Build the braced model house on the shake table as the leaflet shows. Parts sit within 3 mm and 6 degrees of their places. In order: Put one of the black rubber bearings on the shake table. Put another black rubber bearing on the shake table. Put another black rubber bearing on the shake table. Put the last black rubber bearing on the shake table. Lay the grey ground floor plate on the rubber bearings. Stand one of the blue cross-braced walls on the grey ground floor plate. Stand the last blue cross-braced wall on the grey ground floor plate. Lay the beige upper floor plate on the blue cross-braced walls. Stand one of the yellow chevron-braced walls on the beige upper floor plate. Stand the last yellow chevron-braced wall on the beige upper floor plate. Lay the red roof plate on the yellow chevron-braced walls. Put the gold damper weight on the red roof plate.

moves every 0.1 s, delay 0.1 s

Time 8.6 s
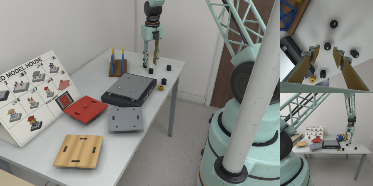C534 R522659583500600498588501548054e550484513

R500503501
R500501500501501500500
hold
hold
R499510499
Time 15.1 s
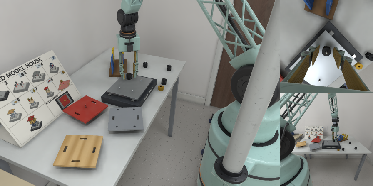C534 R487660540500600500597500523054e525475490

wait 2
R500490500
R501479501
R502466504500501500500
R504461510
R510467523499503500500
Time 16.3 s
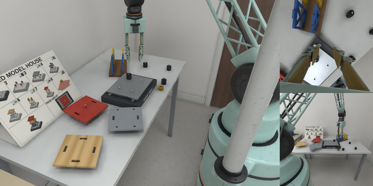C534 R496641563500600499599500514054e537470492

R519514549501505500500
R519516548502505499500
R519517548502505499500
R519518547502505500500
R519520546502505500500
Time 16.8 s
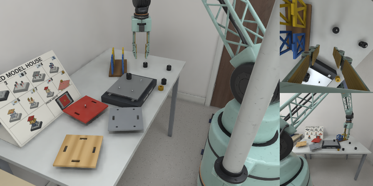C534 R506649589500600498600500504054e542484510

R517521542503505500500
R512522531503504500500
R508520520
R505515512503501500500
R502510506
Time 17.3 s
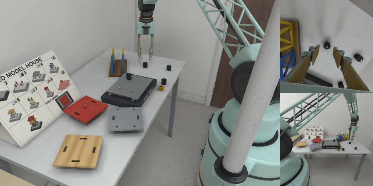C534 R513660606500600498600500498054e546499523

R500504502
R500501500
hold
hold
R499509500
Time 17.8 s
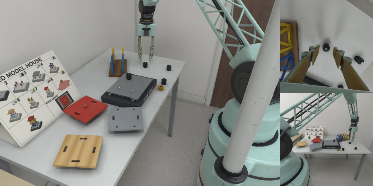C534 R513661607500600500600500497054e546500524

R499519499
R500525499
R500524499
R500517501
R500510500
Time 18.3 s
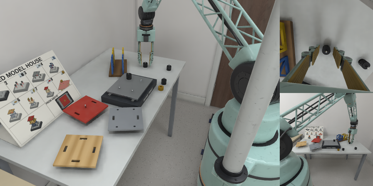C534 R513672607500600500600500497054e545506527

hold
R500502500
hold
R500500500500500500460
R500499500500500500460
R500500500500500500460
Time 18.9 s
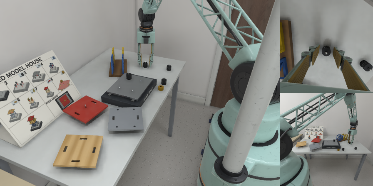C534 R513674607500600500600500497054e545507528

hold
R500500500500500500460
R500499500500500500469
hold
hold
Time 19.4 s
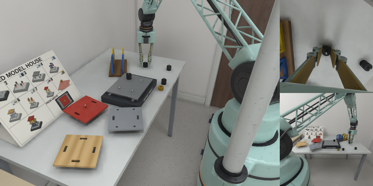C534 R513673607500600500600500497030e545507528

R499490498500501500500
R497478493
R492470481500501500500
R488469469500502499500
R484472460499503499500
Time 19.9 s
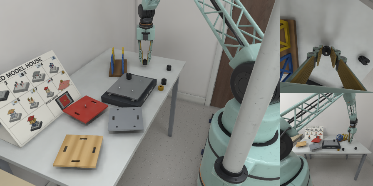C534 R512666603499600501600501496030e545500523

R482475455498504499500
R481478454498504499500
R481478453497503500500
R481478453497503500500
R481479454497503500500
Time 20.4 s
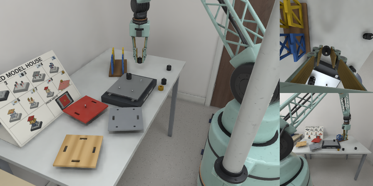C534 R502652579500600503599500489030e539481505

R481478453497504500500
R481479453498504500500
R480483452498503500500
R480488451497503500500
R480494450497504500500
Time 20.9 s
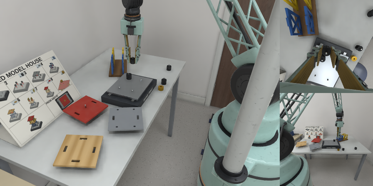C534 R493641555500600503599501483030e535467487

R479499450498504500500
R479505450498504500500
R480511451498504500500
R481518454498504500500
R483522458498503500500
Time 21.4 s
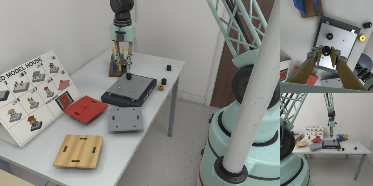C534 R480641525501600502597500475030e527461472

R487525470498502501500
R493524482498501501500
R497519492
R499511497
R500505499
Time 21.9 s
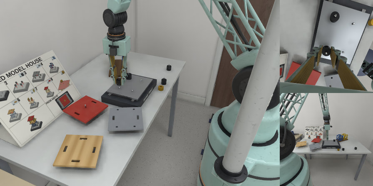C534 R475653511501600501596499472030e517466470

hold
hold
hold
R499501500
R499503501
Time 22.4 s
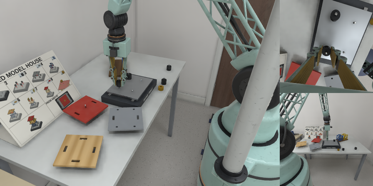C534 R475654511500600500596500472030e516467471

R500504501
R500505500
R500504500
R500504500
R500504500
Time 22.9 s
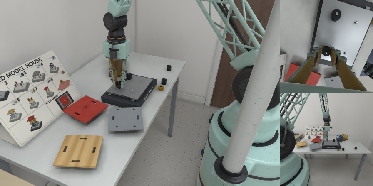C534 R475657511500600500596500472030e515468472

R500505500
R500505500
R500505500
hold
R500501500
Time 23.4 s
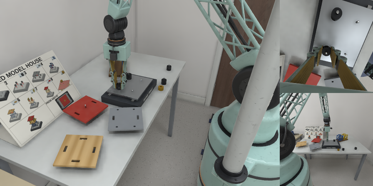C534 R475660511500600500596500472030e514470473

hold
hold
R500501500500500500524
hold
R500500500
hold
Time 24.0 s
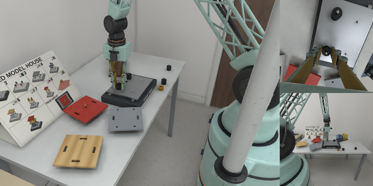C534 R474660511500600500596500472041e514470474

hold
hold
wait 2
R500490500
R501479500
R503466502
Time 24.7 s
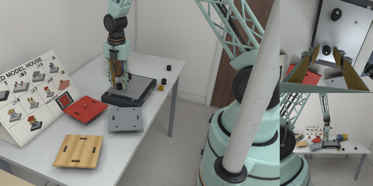C534 R475657511500600500596500472054e515469473

R507461507500501500500
R517466518499502500500
R526477528499503500500
R532490535499503499500
R535497537500503499500
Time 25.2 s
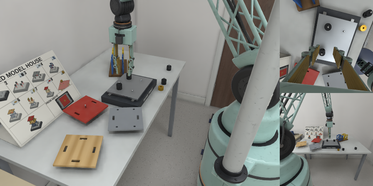C534 R483640520499600500595501469054e528459469

R536501539500504499500
R537501538501504499500
R536502538501503499500
R536504538501503499500
R536507538501503499500
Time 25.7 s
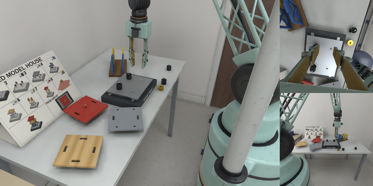C534 R503640541499600499593501463054e540460481

R536509538502504499500
R535510538502504498500
R535511537501503498500
R535511537501503499500
R536511537502503499500
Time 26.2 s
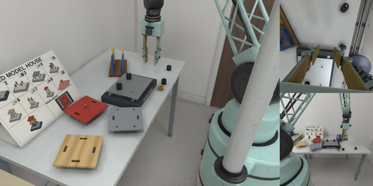C534 R522645561499600498590500457054e551466495

R536511537502504499500
R535511538502504499500
R536511538502503499500
R535511537502503499500
R534514535502503499500
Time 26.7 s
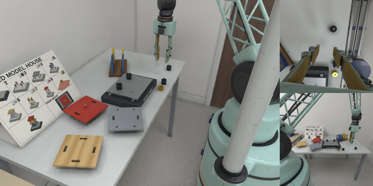C534 R541651582499600498587500451054e562475509

R530517532502503499500
R523519524
R515518516502502499500
R508514509
R504509504
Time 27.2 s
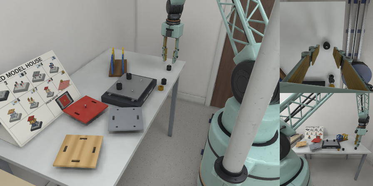C534 R554659595499600498585500448054e571485520

R501504502
R500501501501500499500
hold
hold
R499509499
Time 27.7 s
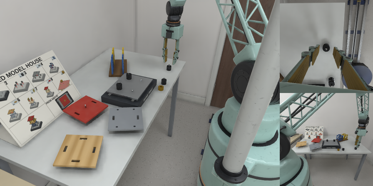C534 R555661596500600500585500447054e570487521

R499519499
R499525500
R500523500
R500518500
R500510500
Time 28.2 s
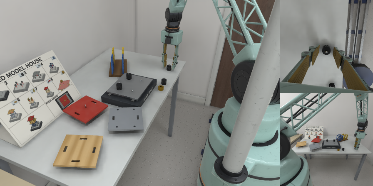C534 R554672596500600499585499447054e569493526

R500504499
hold
hold
R500500500500500500460
R500500500500500500460
